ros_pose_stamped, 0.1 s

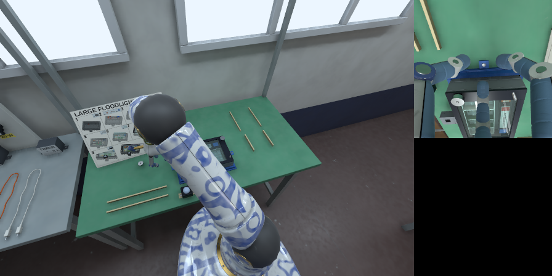R 509 210 906, 1 -1 -100, 83 -56 1, 39, tips 0 -27 147, 24 14 146, -24 14 147. Base. Camera 13 129 1605, 61 -19 -77, -29 -96 0
pose: {position: {x: 0.5086, y: 0.2103, z: 0.9056}, orientation: {x: 0.883, y: 0.469, z: 0.003, w: 0.005}}
gripper: {position: 0.0392}
thumb: {thumb_x: 0.0000, thumb_y: -0.0275, thumb_z: 0.1468}
index: {index_x: 0.0243, index_y: 0.0135, index_z: 0.1461}
middle: {middle_x: -0.0238, middle_y: 0.0136, middle_z: 0.1466}
base: {forward: 0.0000, left: 0.0000, turn_left: 0.000}

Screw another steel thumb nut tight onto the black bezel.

pose: {position: {x: 0.5225, y: 0.2314, z: 0.8963}, orientation: {x: 0.758, y: 0.653, z: 0.004, w: 0.004}}
gripper: {position: 0.0393}
thumb: {thumb_x: 0.0000, thumb_y: -0.0277, thumb_z: 0.1469}
index: {index_x: 0.0239, index_y: 0.0129, index_z: 0.1458}
middle: {middle_x: -0.0241, middle_y: 0.0132, middle_z: 0.1469}
base: {forward: 0.0001, left: 0.0000, turn_left: 0.000}
